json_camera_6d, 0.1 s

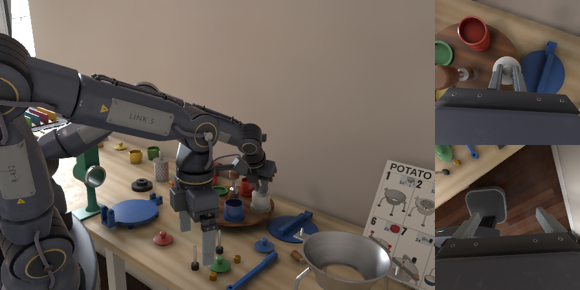R -41 182 779, -1 94 34, 40 31 -86, 110. L 140 137 1313, 22 69 69, 88 17 -45, 18. Base. Camera 687, 1 -94 -34
{"right": {"position": [-0.041, 0.182, 0.779], "rotation": [0.915, -0.126, 0.383, 0.403, 0.314, -0.860], "gripper": 0.110}, "left": {"position": [0.140, 0.137, 1.313], "rotation": [0.430, -0.701, 0.569, 0.875, 0.170, -0.453], "gripper": 0.018}, "base": [0.000, 0.000, 0.000]}

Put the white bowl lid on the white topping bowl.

{"right": {"position": [-0.041, 0.182, 0.779], "rotation": [0.915, -0.126, 0.383, 0.403, 0.313, -0.860], "gripper": 0.110}, "left": {"position": [0.140, 0.139, 1.313], "rotation": [0.430, -0.699, 0.571, 0.875, 0.169, -0.453], "gripper": 0.042}, "base": [0.000, 0.000, 0.000]}
